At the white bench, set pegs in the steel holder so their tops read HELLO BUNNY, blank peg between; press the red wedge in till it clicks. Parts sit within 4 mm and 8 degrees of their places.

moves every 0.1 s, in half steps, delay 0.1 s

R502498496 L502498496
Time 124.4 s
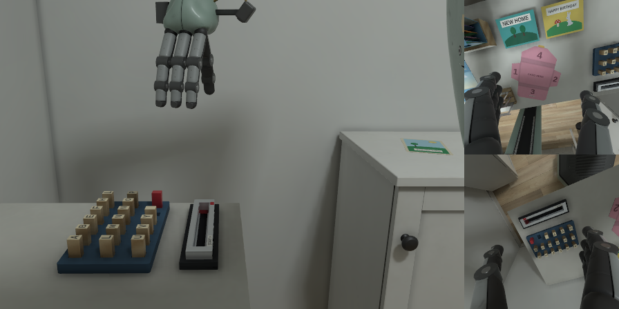C516 R487517407499600500472500404126t500425645i523574647m500574647r477574647e560428399 L443511314501600500528500596126t500576645i523426647m500426647r477426647e456423241

Li500498499r500498499
Li500490495r500490495
Li500486493r500486493
Li500480489r500480489
Li500484491r500484491
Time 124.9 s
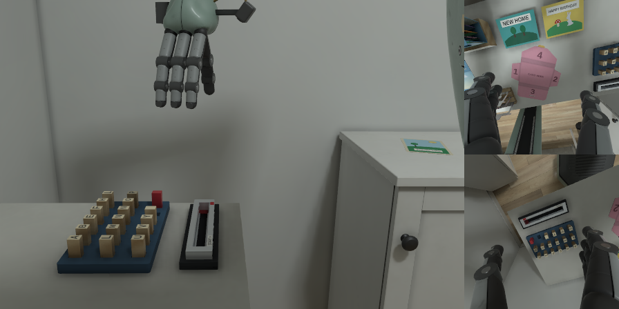C516 R487517406500600500473499404126t500425645i523574647m500574647r477574647e560428399 L443511314501600499528500596126t500576645i523416642m500426647r477416642e456423241

Li500487491r500487491
Li500491492r500491492
hold
hold
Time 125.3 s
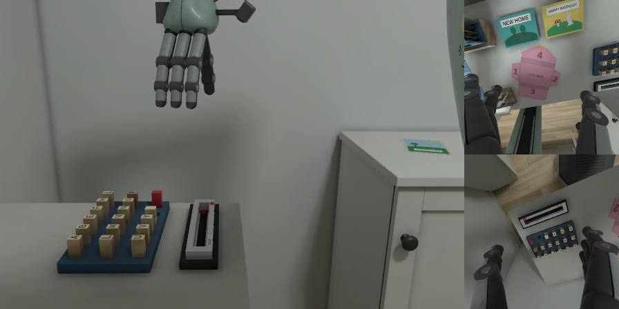C516 R487517406500600500472499404126t500425645i523574647m500574647r477574647e560428399 L443511314501600499528500596126t500576645i523400631m500426647r477400631e456423241

B501497497
Li500499500r500499500 B505489489
B509477478
B513466468
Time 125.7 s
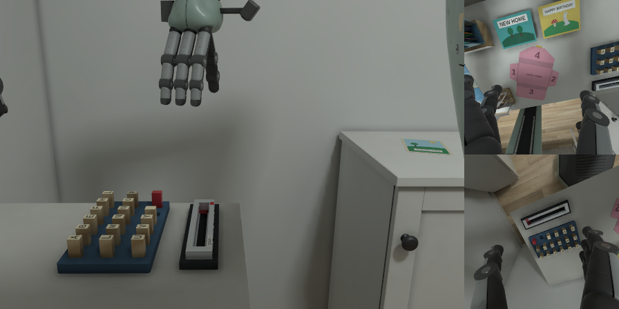C516 R491516412500600500469500405126t500425645i523574647m500574647r477574647e564428404 L444511321501600500531500595126t500575645i523397628m500426647r477397628e455423249

B516456460
L505500509 B519449453
B520444447
B521443445
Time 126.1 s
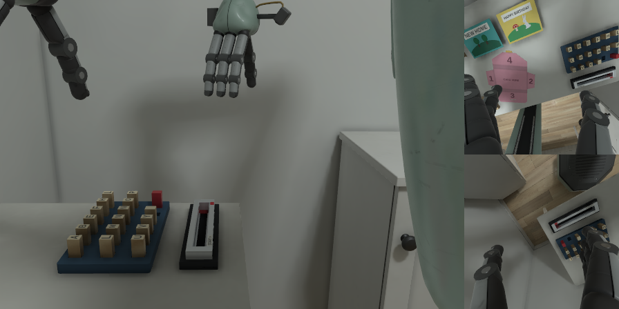C516 R511517444500600500457499410126t500425645i523574647m500574647r477574647e582428424 L452511360501600499544500590126t500576645i523398629m500426647r477398629e453423286

B520443445
B520445447
B518451453
B516457460
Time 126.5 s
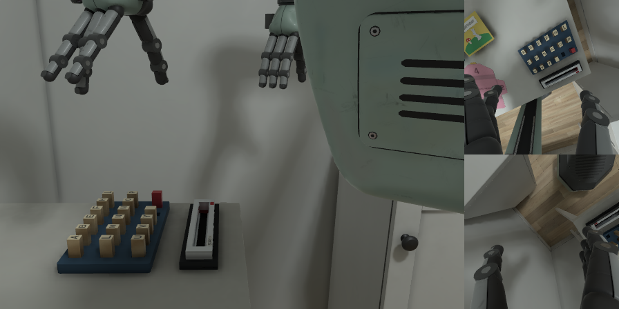C516 R536517470499600500444499417126t500425645i523574647m500574647r477574647e600428438 L466511396500600499556501583126t500576645i523398629m500426647r477398629e455423317

B512466468
B509477478
R500494491 B505489488
hold
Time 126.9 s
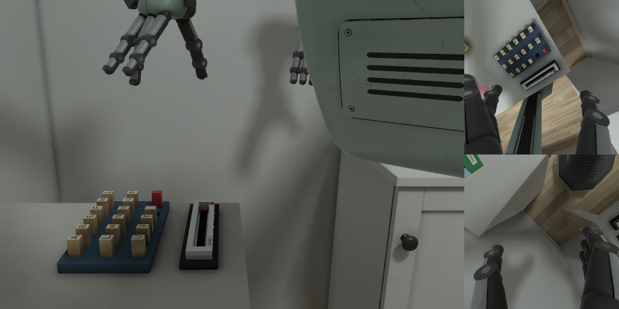C516 R554517486499600500437499422126t500425645i523574647m500574647r477574647e618428449 L478511417500600499563501578126t500576645i523398629m500426647r477398629e460423344

hold
hold
hold
hold
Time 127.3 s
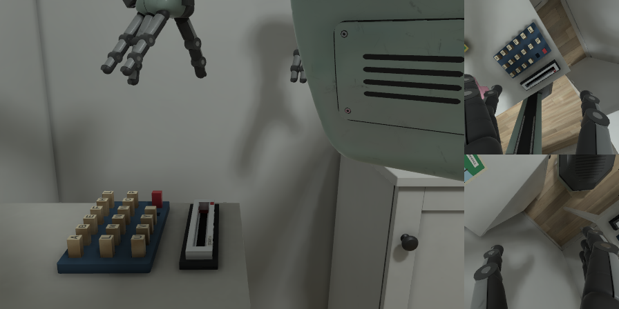C516 R553516484500600500437500422126t500425645i523574647m500574647r477574647e617428449 L476511416501600500563500578126t500576645i523398629m500426647r477398629e460423344

hold
hold
hold
hold
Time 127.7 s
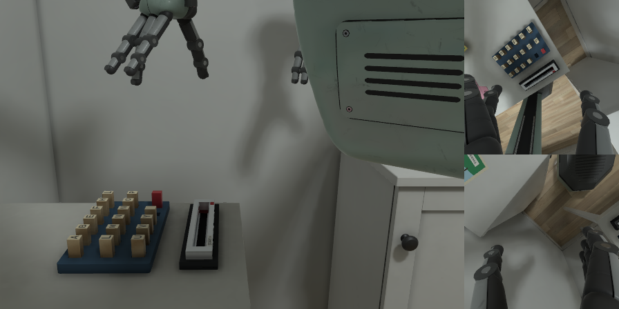C516 R553517485499600500437499422126t500425645i523574647m500574647r477574647e618428449 L477511417500600499563500578126t500576645i523398629m500426647r477398629e460423344

L500498496500498500500
L501500498500492500500t500496500m500504500
L501500498500484500500t500493500m500507500e505496502
L498500495500474500500t500490500m500510500e507492499
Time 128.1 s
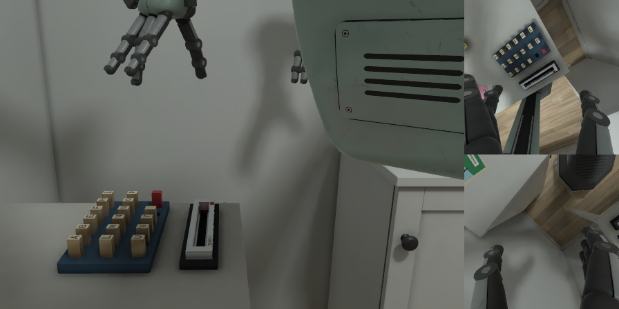C516 R553517485499600500437499422126t500425645i523574647m500574647r477574647e618428450 L477511417501600499558500582125t500572645i523398629m500430647r477398629e460423344

L497500492500466500500t500489500m500511500
L495502491500464500500t500490500m500511500
L494502493502462501500t500492500m500511500
L495506491502462501500t500494500m500511500e494506499
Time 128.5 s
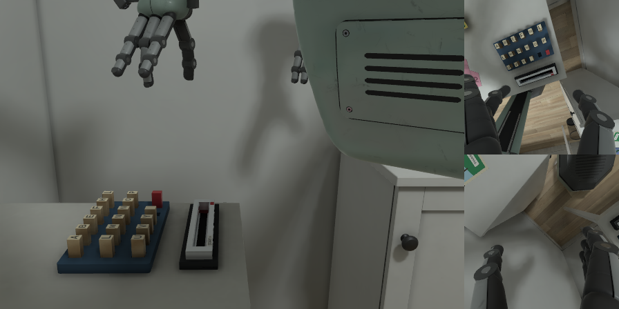C516 R553517485499600500437499422126t500425645i523574647m500574647r477574647e617428449 L476512416500600499534500594100t500561646i523398629m500443647r477398629e459423344

L495506491500464500500t500495500m500511500e502496496
L494508489500464500500t500494499m500511500e499500497
L494510489500462500500t500493499m500511500e489510499
L494514489500462500500t500492499m500511500e484516501
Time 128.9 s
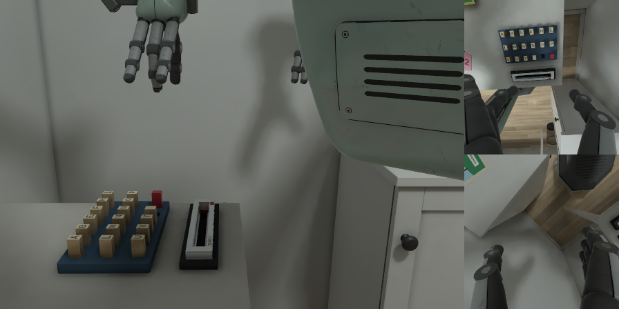C516 R554517485499600500437499422126t500425645i523574647m500574647r477574647e618428449 L475514414500600499511501599084t500556646i523398629m500454647r477398629e459423343

L492516490500462500500t500491500m500512500e482518501
L491520487500464500500t500491500m500512500e482520501
L491520487500464500500t500491500m500512500e483520499
L492522488500464500500t500491500m500512500
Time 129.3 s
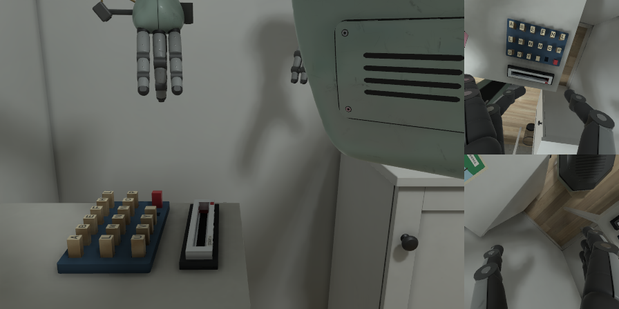C516 R553517485499600500437499422126t500425645i523574647m500574647r477574647e618428449 L473518412501600499479501598059t500546645i523398629m500469647r477398629e453428342

L492524488502462501500t500491500m500511500
L491526487502462501500t500490500m500506500e490508498
L491528487500462500500t500489500m500504500e495504498
L492528488500464500500t500488500e491514500
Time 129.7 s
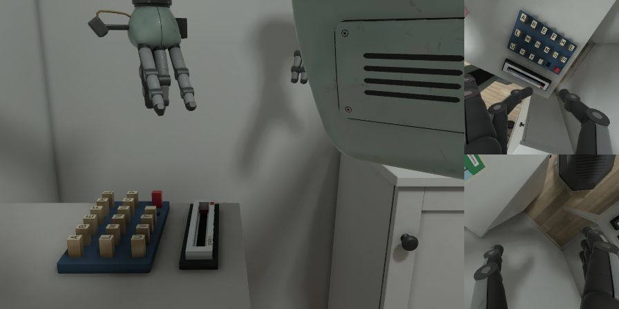C516 R553517485499600500437500422126t500425645i523574647m500574647r477574647e618428449 L471524410500600500452500588040t500536645i523398629m500478647r477398629e451430341

L492530488500464500500t500488500e484524501
L491530487501462498500t500495499m500508498e482526501
L491530487500462500500t500483494i500502502m500526488r500502502
L492532488500462500500t500498500i500500499m500499500r500500499
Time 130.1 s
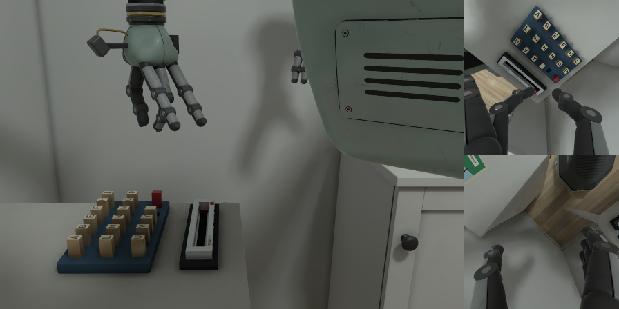C516 R553517485499600500437499422126t500425645i523574647m500574647r477574647e618428449 L469531408501600499429501571021t500525644i523398630m500487645r477398630e447435341

L494530489502464501500t500499500m500497501
L492528488502464501500t500502502m500485505
L492528490500462500500i500496496m500492502r500496496
L493526490500462500500i500496496r500496496
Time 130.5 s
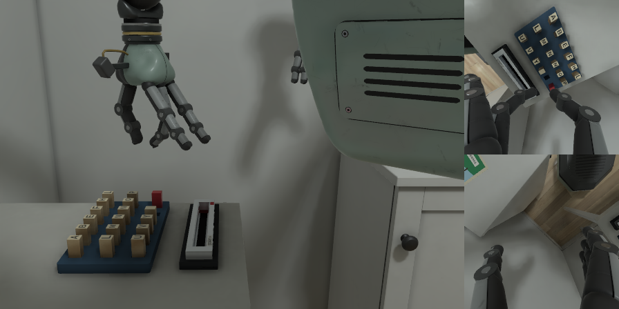C516 R553517485499600500437499422126t500425645i523574647m500574647r477574647e618428449 L467537406500600500414500552022t500523644i523401633m500483646r477401633e444439340

L495524491500462500500i500496496r500496496
L495522491500464500500
L495520491500464500500
L497516492500464500500
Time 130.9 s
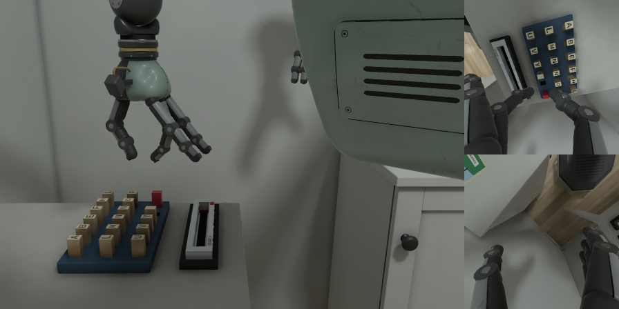C516 R553517485499600500437499422126t500425645i523574647m500574647r477574647e618428449 L466543405500600500403500522025t500522645i523402633m500480646r477402633e441446340

L496512494502464501500i500496496r500496496
L498508495502470501500
L500504496500478500500
hold
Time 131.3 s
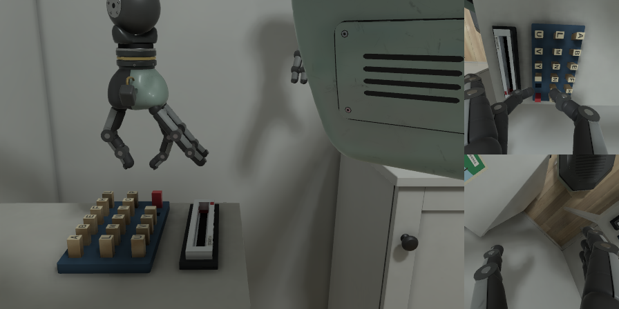C516 R553517485499600500437499422126t500425645i523574647m500574647r477574647e618428449 L465545404500600500400500500025t500522645i523402633m500480646r477402633e439449340

Li500496496r500496496
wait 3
Li500496496r500496496
Li500494494
hold
hold
Li500496496r500496496
hold
L500498496
hold
L502498496
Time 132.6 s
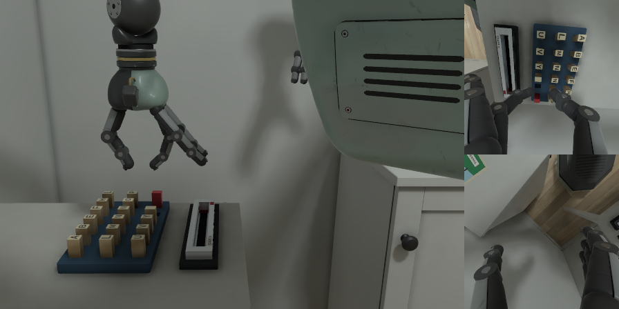C516 R553517485499600500437499422126t500425645i523574647m500574647r477574647e618428449 L466545404500600500400500499025t500522645i523402633m500480646r477403634e439449340

L502498496i500496496r500496496
hold
L499500497
L489504504501498498500
L475512511i500496496e502506505
L452526522r500496497e505514513
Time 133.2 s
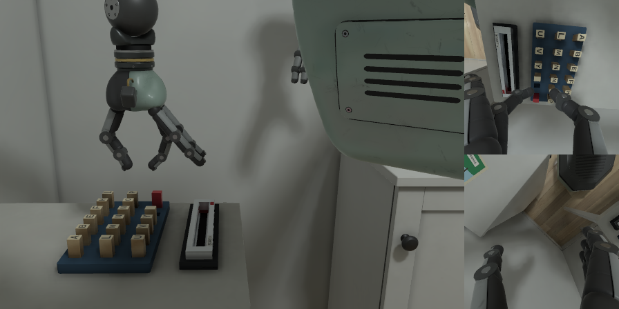C516 R553517485499600500437499422126t500425645i523574647m500574647r477574647e618428449 L463547405501600500400501498025t500522645i523402633m500480646r477403634e439450340

L436536535501500498500e506526520
L426546541e509536528
L427552539501500498500i500494494r500496496e512542532
L448558527501500498500e513542530
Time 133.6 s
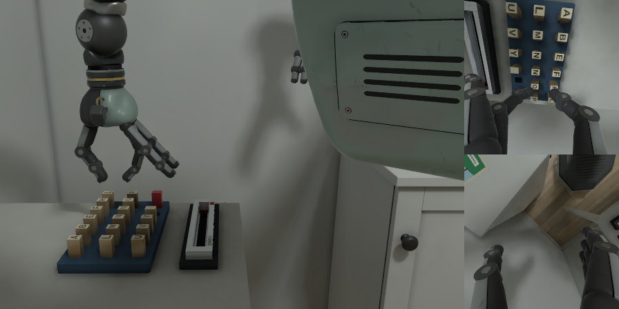C516 R553517485499600500437500422126t500425645i523574647m500574647r477574647e618428449 L448557414503600500400503498025t500522645i523402633m500480646r477400632e441456345

L473558512501500498500i500496496r500496497e508542521
L490542502i500496496
L496528498
L501512498i500496496
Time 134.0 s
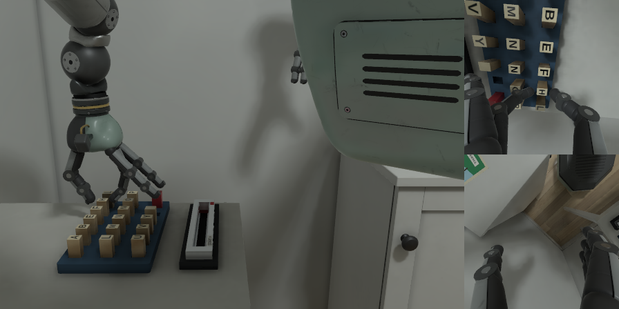C516 R553517485499600500437499422126t500425645i523574647m500574647r477574647e618428449 L444566416504600499400504498025t500522645i523402633m500480646r477398630e442462348

hold
L502498496
hold
Li500496496
hold
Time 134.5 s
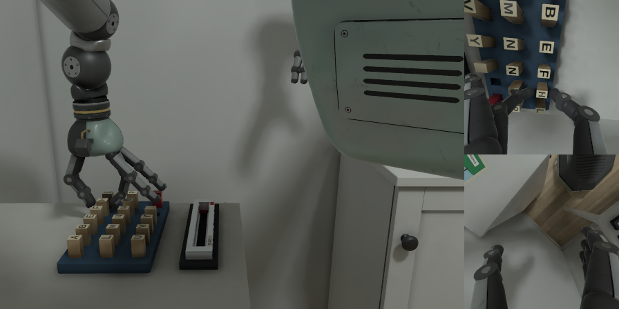C516 R553517485499600500437499422126t500425645i523574647m500574647r477574647e618428449 L444567416503600500400503498025t500522645i523402633m500480646r477397629e442463348

hold
Lt500494500i500494495m500506500
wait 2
Lm500502500
Lt500497500m500502500
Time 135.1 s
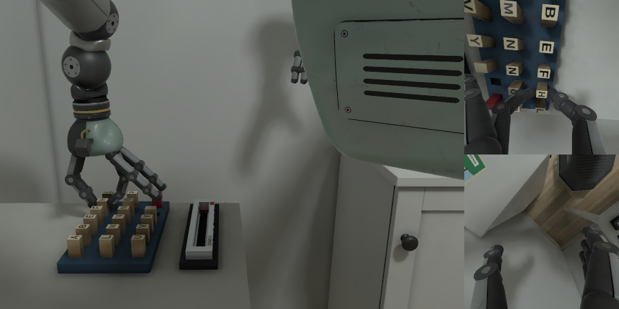C516 R553517485499600500437499422126t500425645i523574647m500574647r477574647e618428449 L444567416503600500400503498016t500518645i523398629m500484647r477397629e442463348

Lt500496500m500503500
Lt500495500m500505500
Lt500495500m500506499
Lm500508498
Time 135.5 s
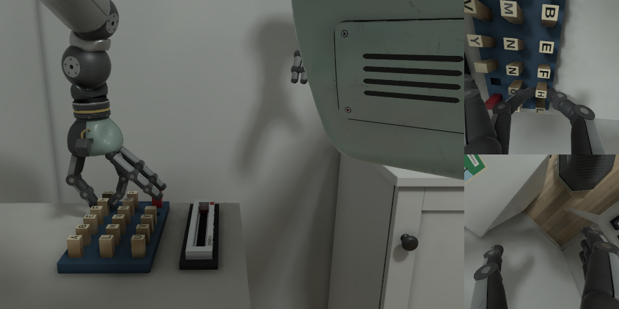C516 R553517485499600500437499422126t500425645i523574647m500574647r477574647e618428449 L444567416503600500400503498015t500516645i523397629m500484648r477397629e442463348

Lt500496499m500509497
hold
hold
L501486498
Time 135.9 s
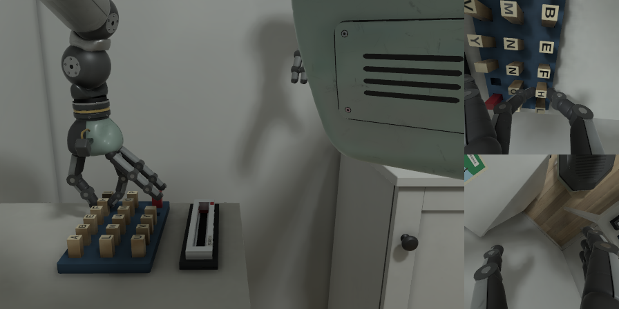C516 R553517485499600500437499422126t500425645i523574647m500574647r477574647e618428449 L444567416503600500400503498014t500516646i523397629m500485648r477397629e442463348

L502468496499500497500
L515446487
L535436472
L561456453499500497500
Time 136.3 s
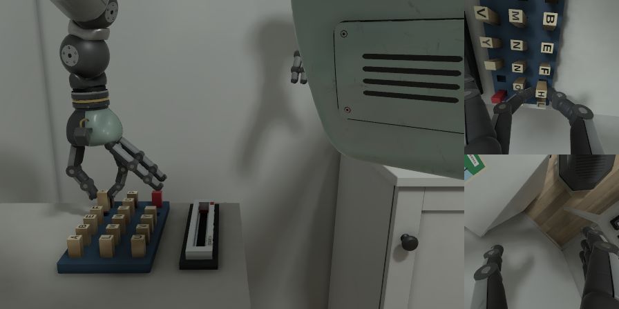C516 R553517485499600500437499422126t500425645i523574647m500574647r477574647e618428449 L447559415505600499400504498014t500516646i523397629m500485648r477397629e440457345

L582482441497500497500
L592498434e486496478
L591500436497500497500e491496485
L592502434
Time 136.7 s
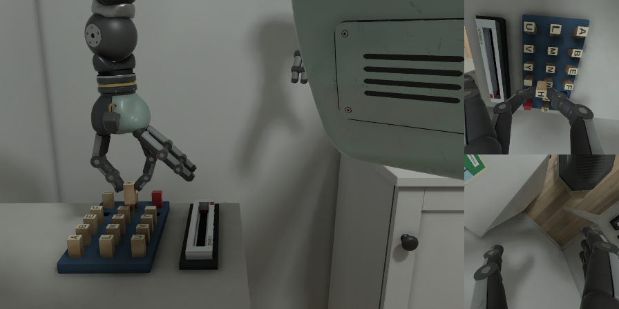C516 R553517485499600500437499422126t500425645i523574647m500574647r477574647e618428449 L464555402506600498400506498014t500516646i523397629m500485648r477397629e437455339

L591502436497500497500
L585502438
L578500443499500497500
L557500458499500497500
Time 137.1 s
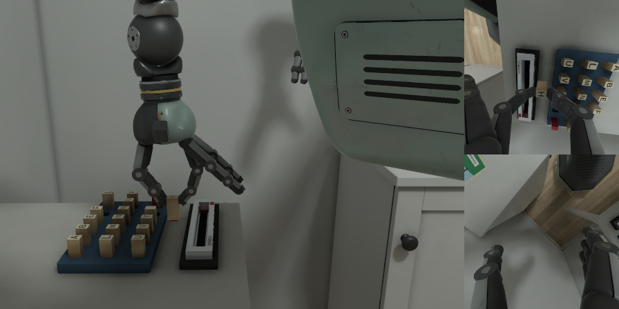C516 R553517485499600500437499422126t500425645i523574647m500574647r477574647e618428449 L481556391507600497400507498014t500516646i523397629m500485648r477397629e436457338

L537500471e504500506
L517500486499500497500
hold
hold
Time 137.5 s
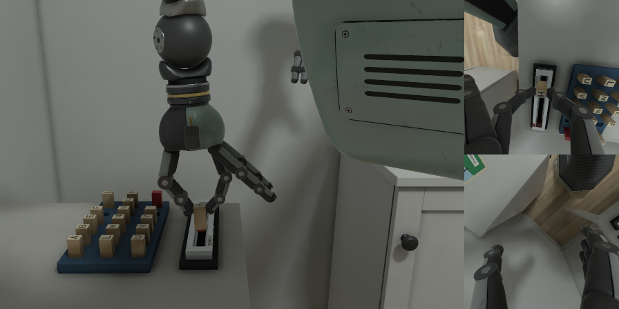C516 R553517485499600500437499422126t500425645i523574647m500574647r477574647e617428449 L490556384508600496400508498014t500516646i523397629m500485648r477397629e436457339

hold
hold
hold
hold
L499508497499500506500
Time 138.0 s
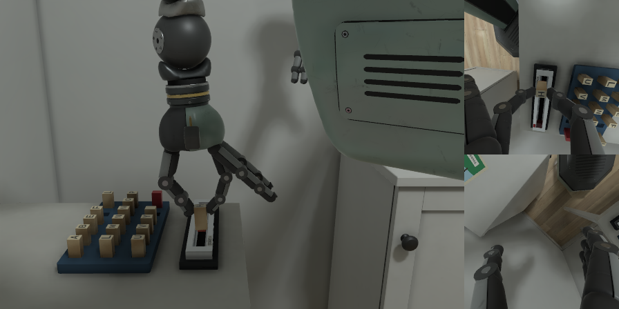C516 R553517485499600500437499422126t500425645i523574647m500574647r477574647e618428449 L490556384509600496400509498014t500516646i523397629m500485648r477397629e436457338

L499520497498500510500
L501532498499500508500
L501536498
L501532494
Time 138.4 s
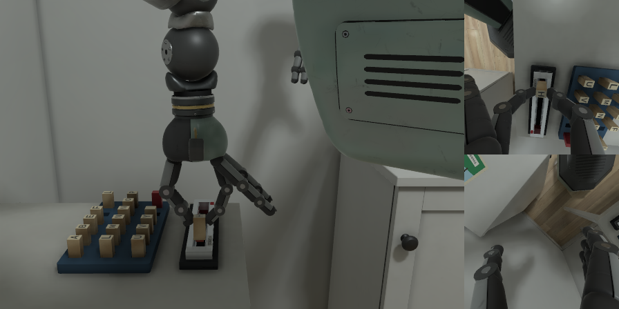C516 R554517485499600500437499422126t500425645i523574647m500574647r477574647e618428449 L490562384504600495400504498014t500516646i523397629m500485648r477397629e438460343

L500522491
L501512494
L500508496
hold
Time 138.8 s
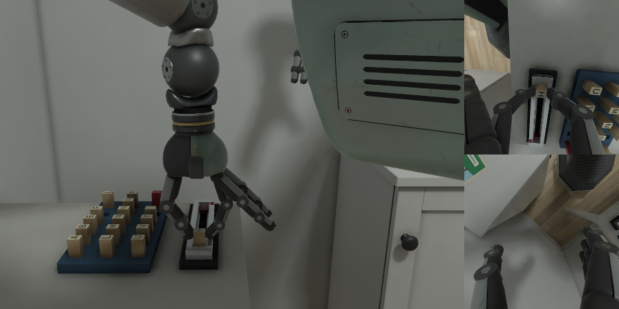C516 R553517485499600500437500422126t500425645i523574647m500574647r477574647e618428449 L490566384504600495400504498014t500516646i523397629m500485648r477397629e438463343

hold
hold
Lt500500499m500501499
Lm500501500
Lt500501500i500499500m500499500
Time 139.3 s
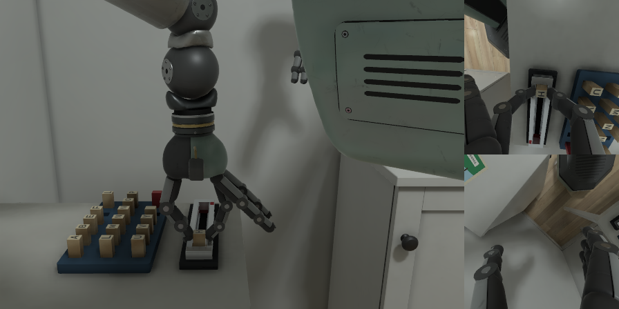C516 R553517485499600500437499422126t500425645i523574647m500574647r477574647e618428449 L490566384504600495400504498016t500517646i523397629m500484648r477397629e438463343

hold
Lm500499500
Lt500501500i500500501
Lt500503500i500499500m500497500
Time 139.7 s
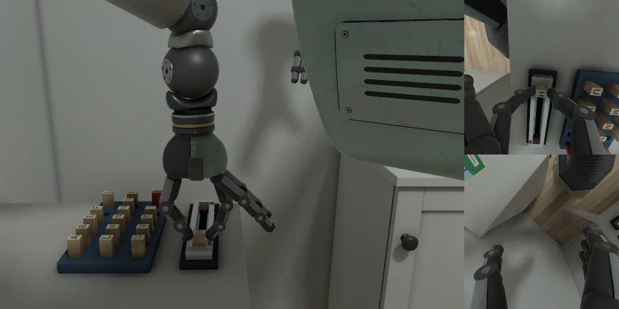C516 R553517485499600500437499422126t500425645i523574647m500574647r477574647e618428449 L490566384504600495400504498018t500518646i523397629m500483648r477397629e438463343

L501496498t500506499i500500501m500495499
L501484498t500505499m500496499
L496470498t500503499m500498499
L469464506
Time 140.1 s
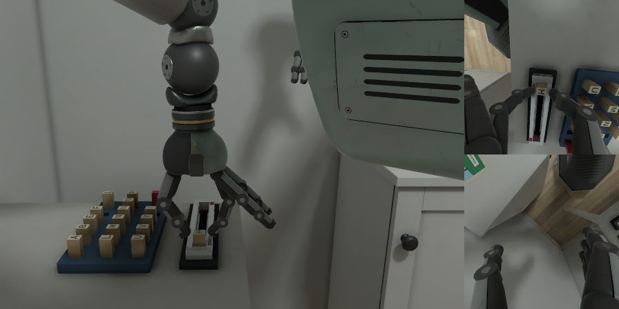C516 R553517485499600500437499422126t500425645i523574647m500574647r477574647e617428449 L489563384504600495400504498026t500522645i523398630m500479647r477397629e438461342

L440468517503500499500
L414480525e480478462
L398494531502500501500e485488471
L393498533504500502500m500501500e487492475
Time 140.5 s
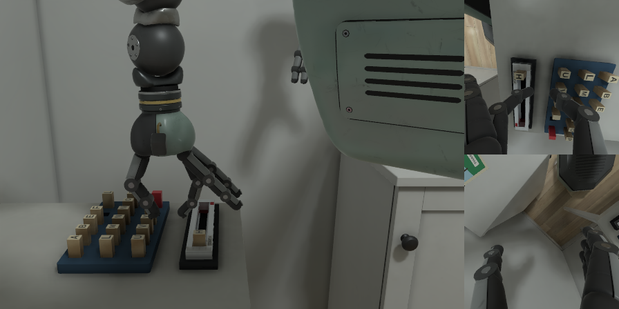C516 R553517485499600500437500422126t500425645i523574647m500574647r477574647e617428450 L472559389504600497400504498026t500523645i523398630m500479647r477397629e434457335

L394500531
L398500531504502502500
L403504529
L432522519502500501500
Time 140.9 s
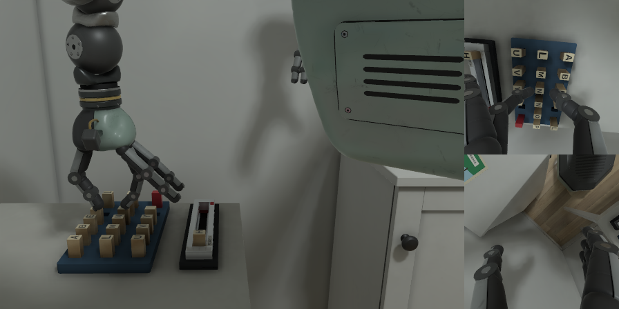C516 R553517485499600500437499422126t500425645i523574647m500574647r477574647e618428449 L450560396504600498400504499025t500523645i523398630m500480647r477397629e432457332

L459536512
L481538502502500501500
L496526500
L502512496
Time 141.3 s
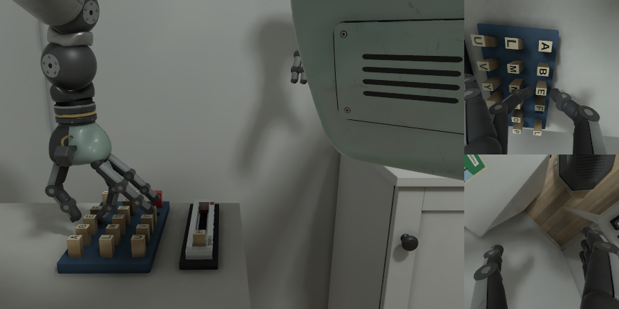C516 R553517485499600500437499422126t500425645i523574647m500574647r477574647e618429449 L444567398504600499400504499025t500523645i523398630m500480647r477397629e432462333

hold
hold
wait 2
Lt500494500i500498498m500506500
hold
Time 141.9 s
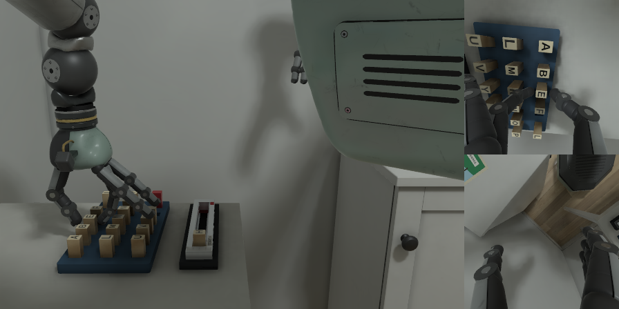C516 R553517485499600500437499422126t500425645i523574647m500574647r477574647e618429449 L445567398504600499400504499025t500523645i523398630m500480647r477397629e432462333

Lm500505500
hold
Lt500497500
Lt500496500m500503499
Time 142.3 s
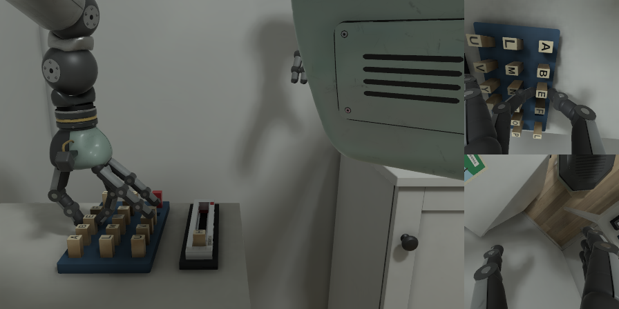C516 R553517485499600500437499422126t500425645i523574647m500574647r477574647e618428449 L445567398504600499400504499016t500517645i523398630m500484647r477397629e432462333

Lt500495499m500504498
Lt500494499m500506498
Lt500494498
Lt500495498m500508498
hold
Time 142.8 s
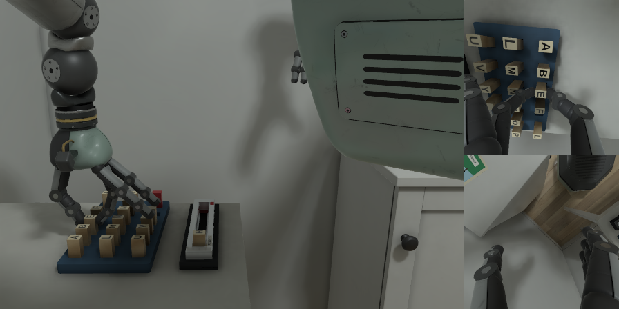C516 R553517485499600500437499422126t500425645i523574647m500574647r477574647e618428449 L445567398504600499400504499014t500516645i523398630m500484647r477397629e432462333

hold
L501488498
L502472496
L509452495
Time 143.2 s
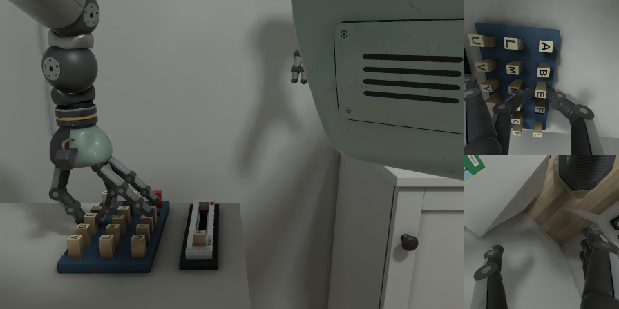C516 R553517485499600500437499422126t500425645i523574647m500574647r477574647e618428449 L445566398504600499400504499014t500516645i523398630m500484647r477397629e432462333

L526442492498500499500e506462496
L555454485e508468501
L582476480499500497500e507486508
L597492476497500497500
